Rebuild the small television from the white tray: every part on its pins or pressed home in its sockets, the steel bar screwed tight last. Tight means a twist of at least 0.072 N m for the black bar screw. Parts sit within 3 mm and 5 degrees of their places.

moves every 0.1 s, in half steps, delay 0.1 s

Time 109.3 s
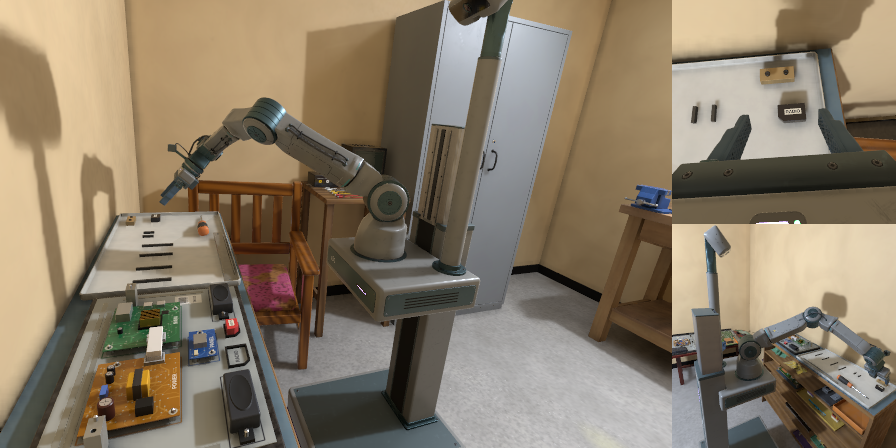C517 R363588555439576477465500593077e455515507

hold
hold
hold
hold
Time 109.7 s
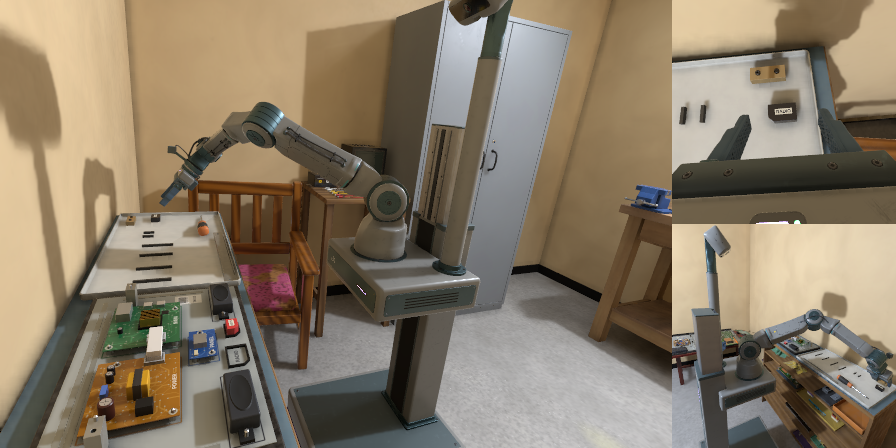C517 R363589556439576477465500594077e455516508

R484516492500498500490
R470532485500498500484
R466546483
R472548485
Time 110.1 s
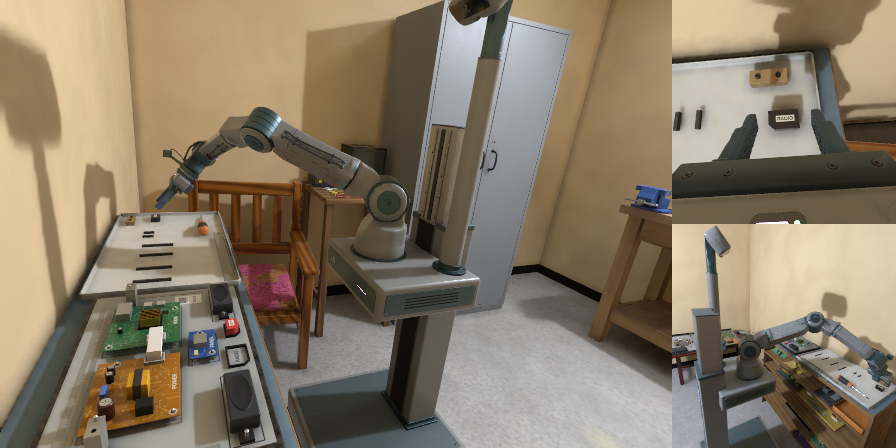C517 R358594554440576477464500593061e452521509

R484546490
R492538494
R498520498
R500506500
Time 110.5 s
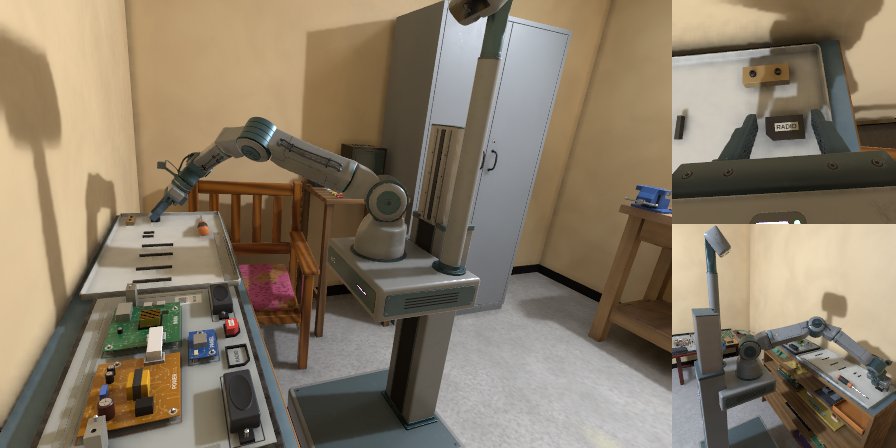C517 R355602552439576477464500593061e451526509

hold
R500500500
R500500498500500500471
hold
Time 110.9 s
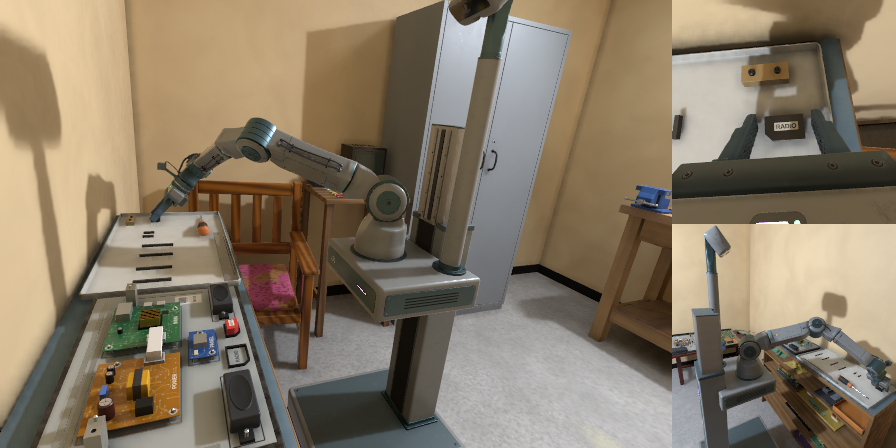C517 R356602553439576477464500593052e451526509

hold
hold
R500496500
R500476500
R502454498
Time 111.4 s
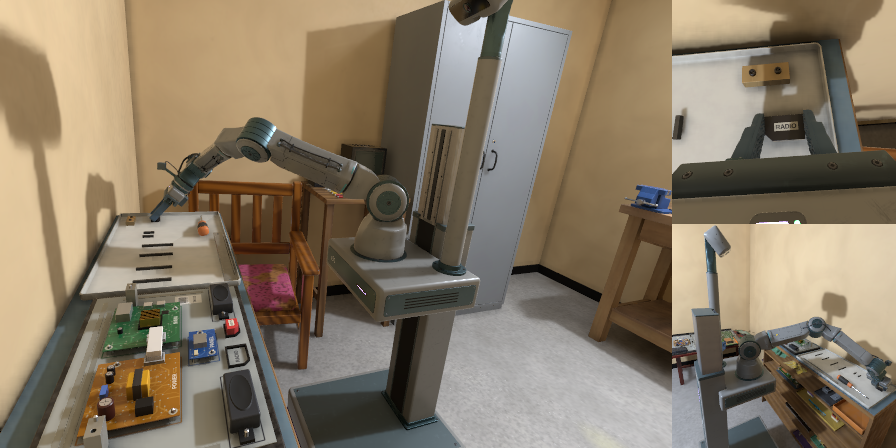C517 R355601553439576477464500593043e451525509

R512438484
R521436467
R535454445e524444441
R546478427e528446429
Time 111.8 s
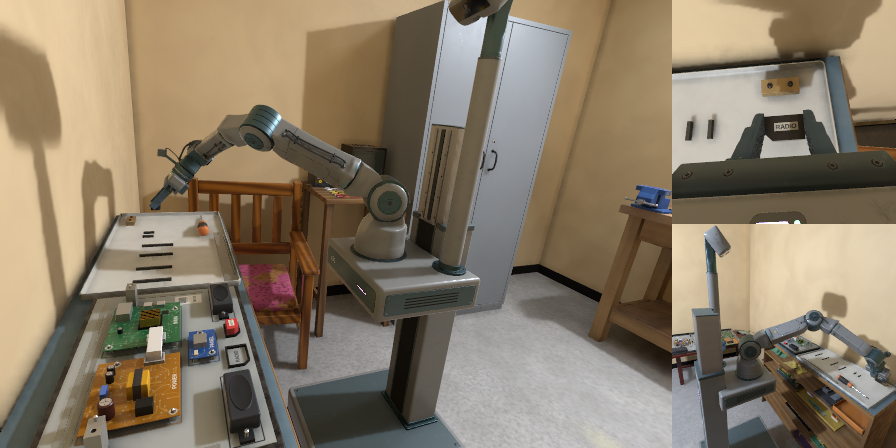C517 R360589546439576477464500593043e455515502

R556494411e536444421
R563498398
R569500390
R571502386
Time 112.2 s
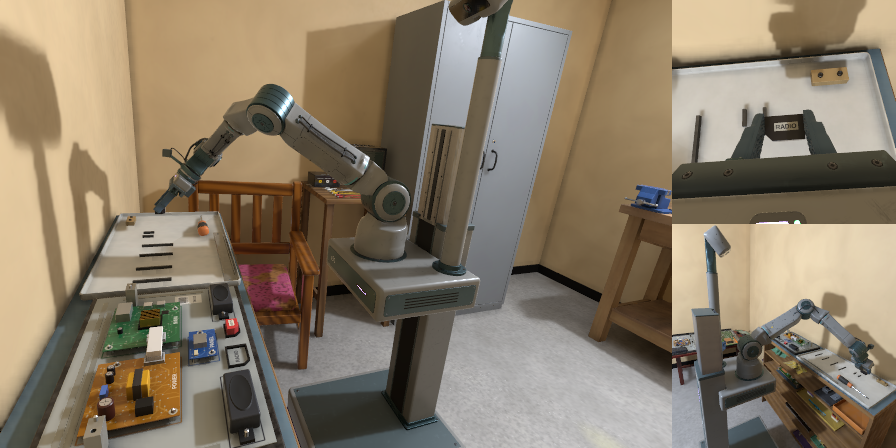C517 R371588528439576477464500593043e462505489

R571502386e564448428
R571502386e568452432
R571500386e572454440
R571500386e575456448
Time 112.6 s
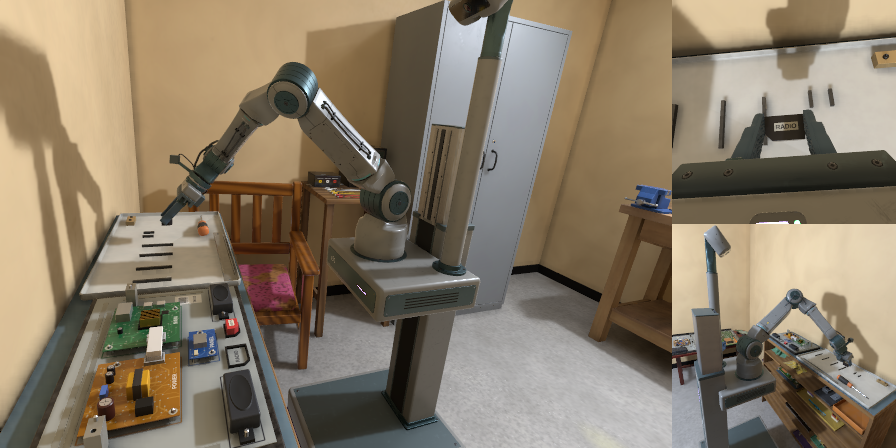C517 R388588501439576477464499593043e480491470

R571502386e577460454
R571502386e579464458
R571500386e579468462
R571500386e579472468
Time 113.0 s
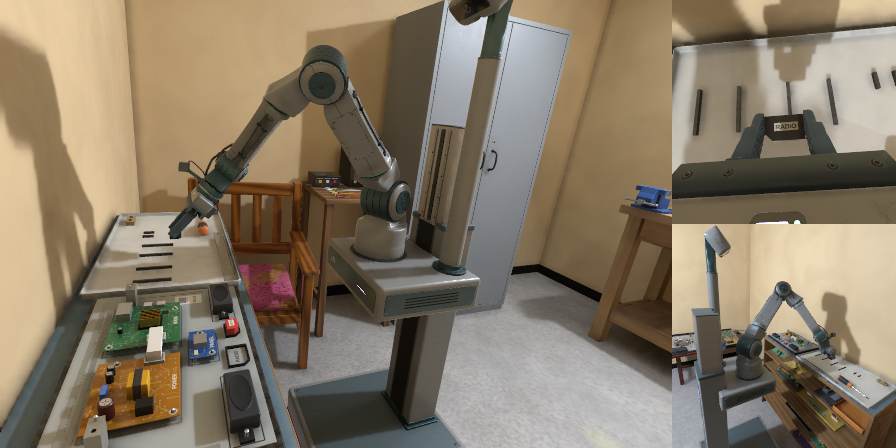C517 R402588480439576477464499593043e492485463

R571500386e579478470
R571500388e577484472
R571500388e577486472
R569500388e575492470
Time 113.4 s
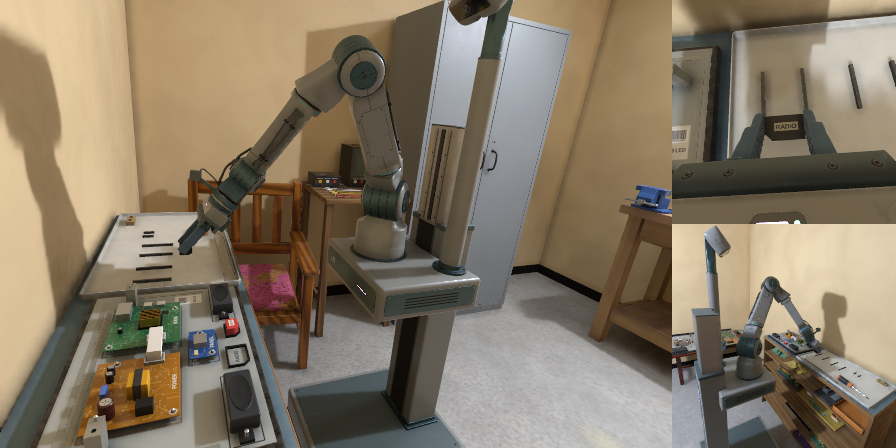C517 R419588453439576477464500593043e514479455

R569502386
R571502386498498500500
R571500388
R571500388
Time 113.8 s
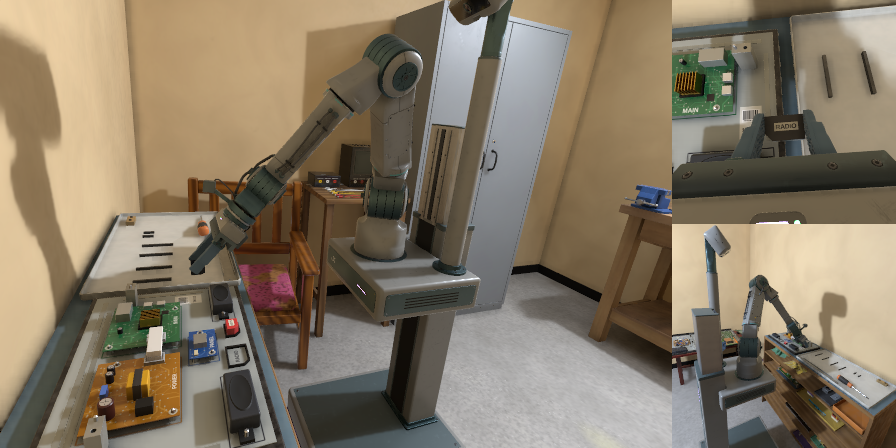C517 R432588432439575476464500593043e526479450

R569500386
R569500386
R569500388
R569500388
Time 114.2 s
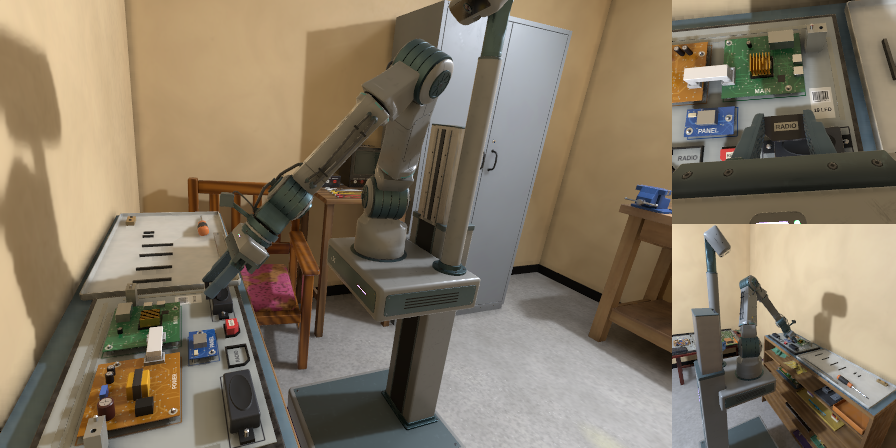C517 R447588408439575476464500593043e540481445

R565500394
R560500404
R550504423
R538512439
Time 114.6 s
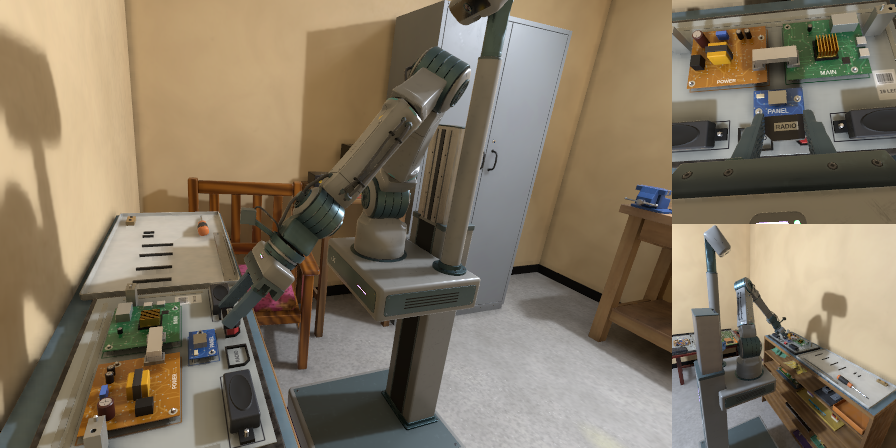C517 R462588385439575476464500593043e549485441

R523524461
R511532480
R504522494
R500508500
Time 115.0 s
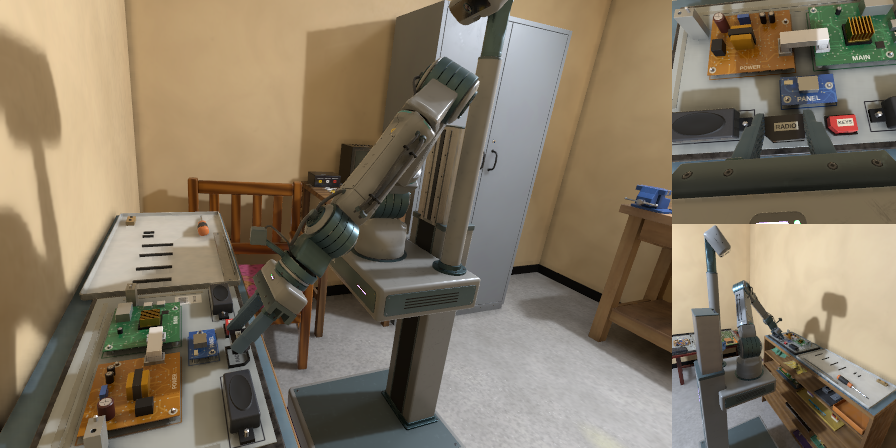C517 R466594379439575476464500593043e551489437

hold
hold
hold
R498502498500502500500
R496506496
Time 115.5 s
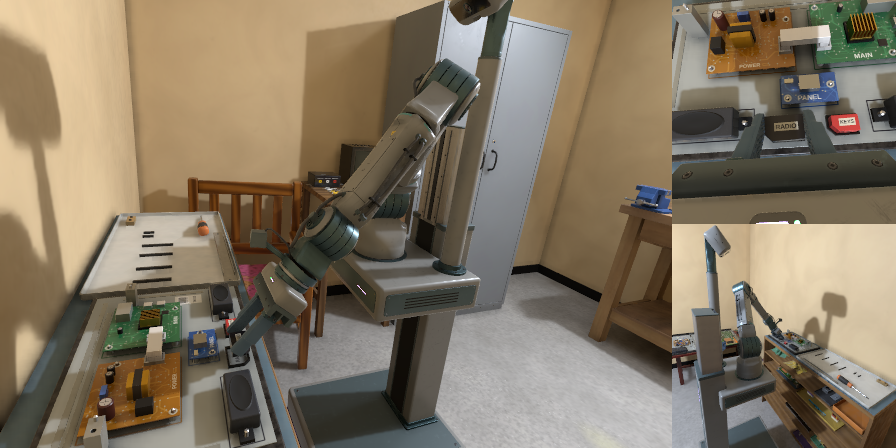C517 R466594380439575476464501593043e551490436

R498510498
R498510500500500502500
R500510500
R500510500
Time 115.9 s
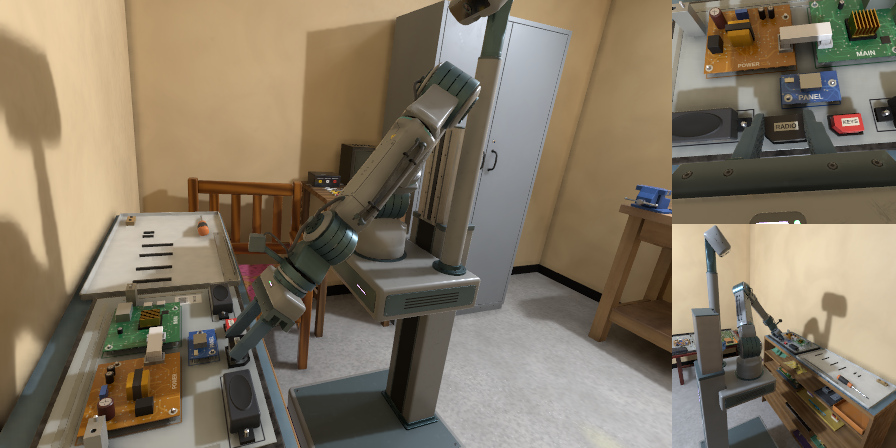C517 R465596379438575476464500593043e551491434

R500510500
R500512500
R502512500
R502514500
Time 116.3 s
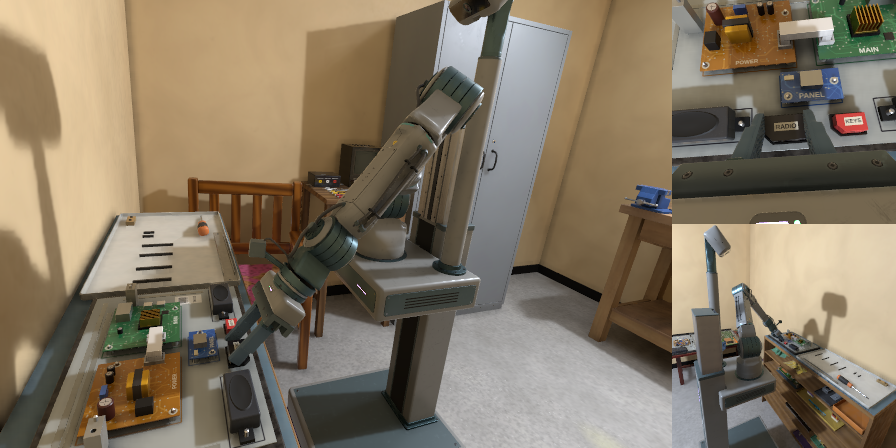C517 R465598379438575476464500593043e552493433

R502520500
R500524500502500498500
R500530500
R498502498500500500500
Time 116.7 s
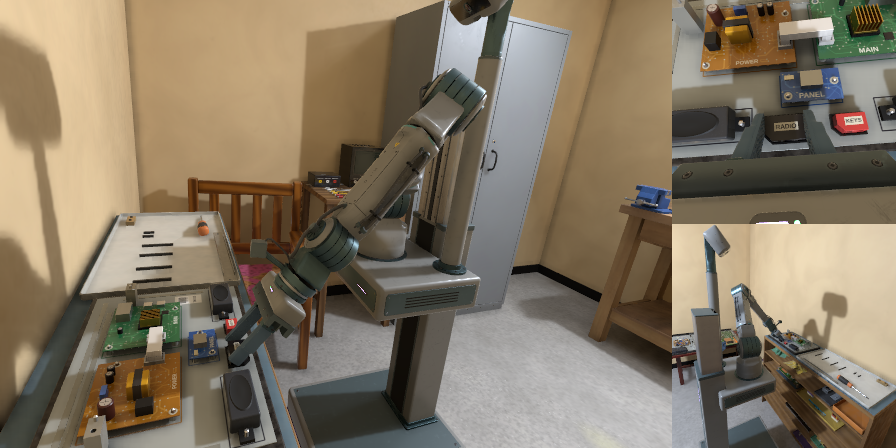C517 R465598379438574476465501594043e553494432

R500502500500500498500
hold
hold
hold
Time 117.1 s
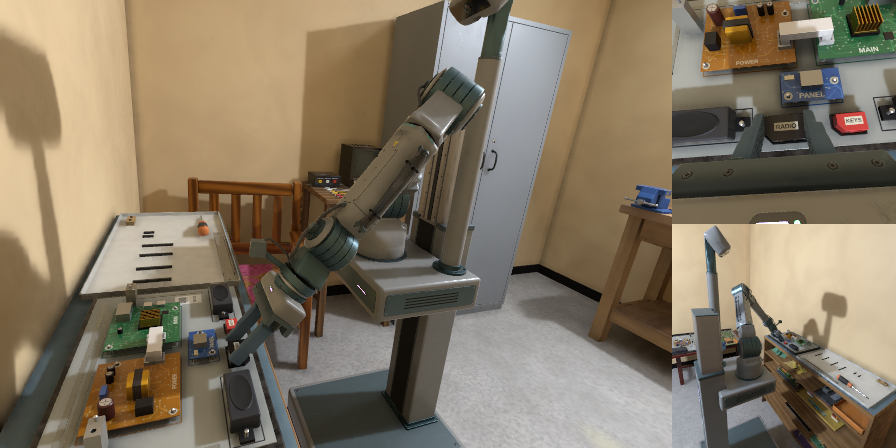C517 R465597379438575476465501594043e552493433

hold
R500502502502500500512
R500496502
R500482500
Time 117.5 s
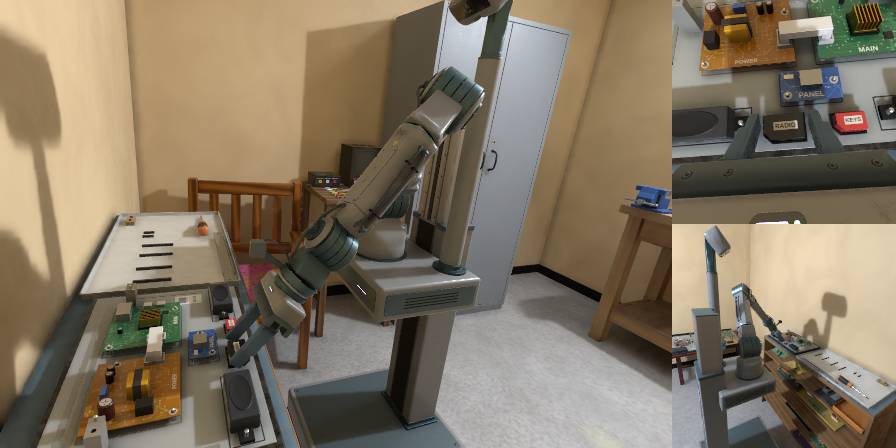C517 R465598379438575477465500594055e552493433

R502470500
R502476500502498498500
R504488502
hold
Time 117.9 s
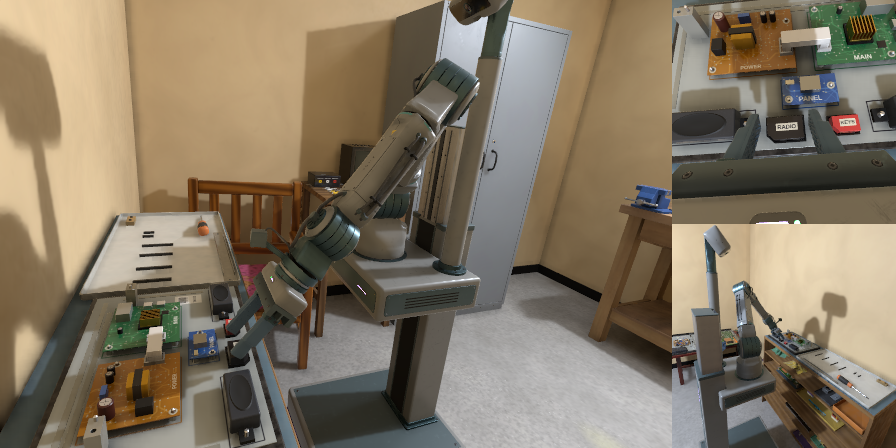C517 R466593379439576477464499593055e550489436

hold
hold
R498500500500500500467
hold
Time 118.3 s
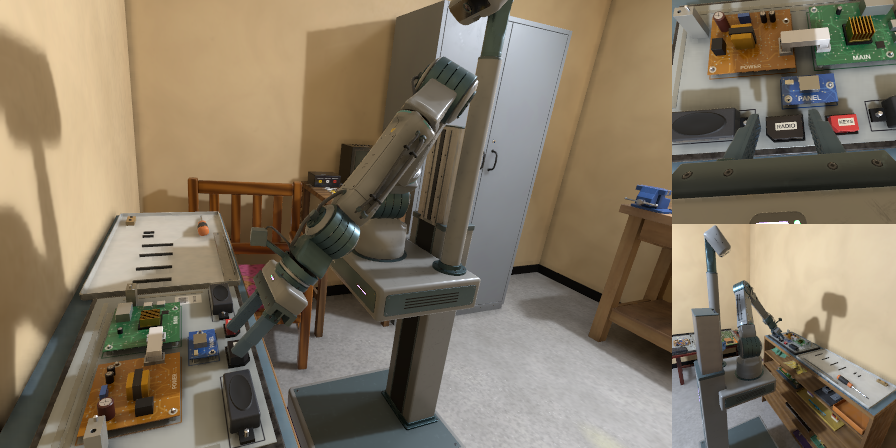C517 R466593379439576477464499593055e550489437

R500500500
hold
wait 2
R500502500
R500506500498500500500
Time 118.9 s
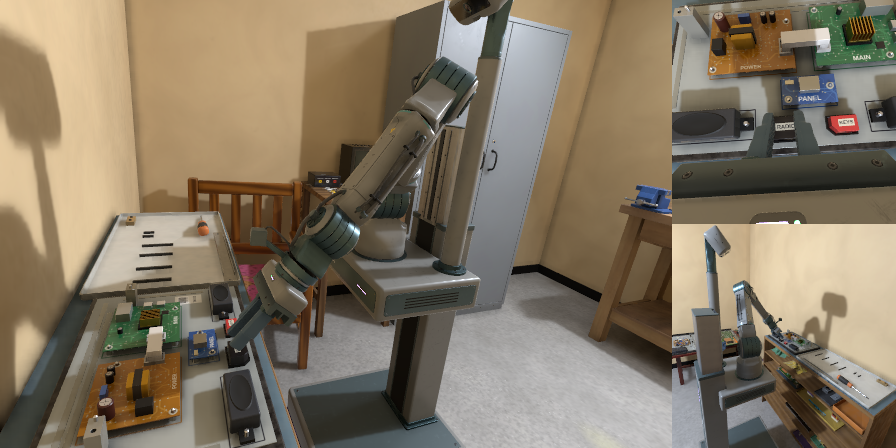C517 R466593379439576477464499593022e550489436

R500510500
R500512500
R498512500
R498512500
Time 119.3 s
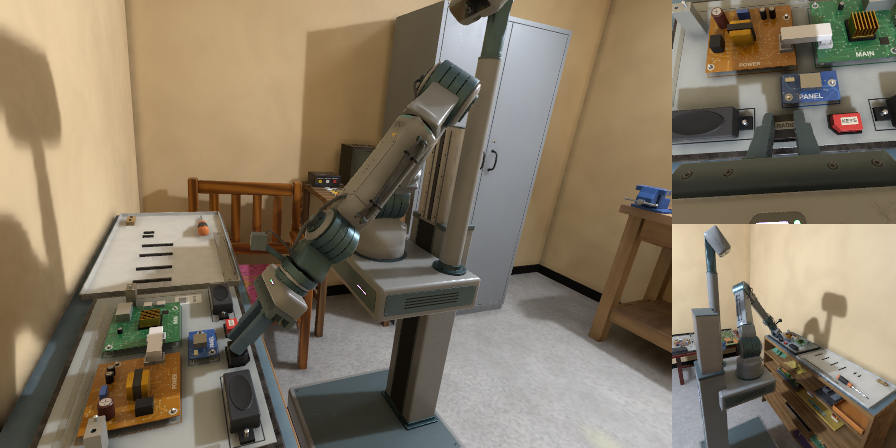C517 R466595379439575476464500593022e551491435

R500516502
R500522502
R500526502
R500530502
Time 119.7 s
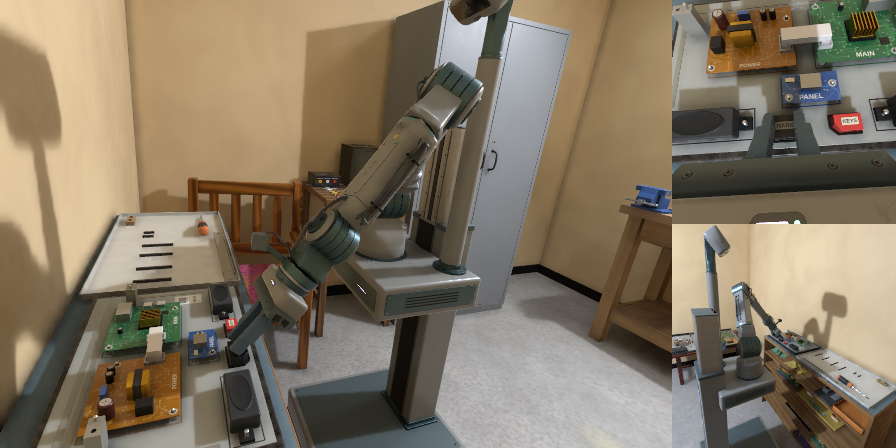C517 R466595379438574475464501593022e552492434

R500536500
R498502498500500498500
R498502498502500496500
hold
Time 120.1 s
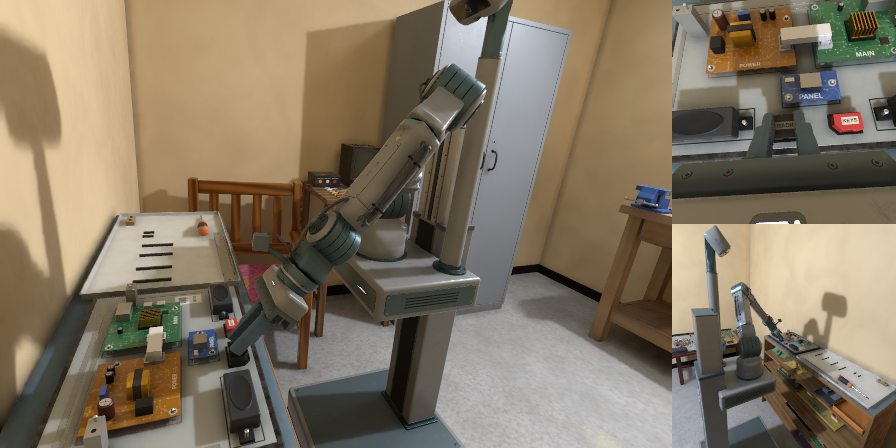C517 R466595379438574475464501593022e552491435

hold
hold
R500502502
hold
R500496504
